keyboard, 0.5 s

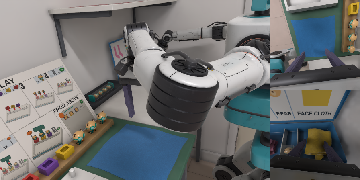R 68 424 1413, -47 78 40, 65 0 76, 80. L 7 342 577, 4 100 7, -89 0 45, 90. Base. Camera 459, -3 40 92, 100 8 0

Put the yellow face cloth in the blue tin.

R> d5 r48 s5 x3
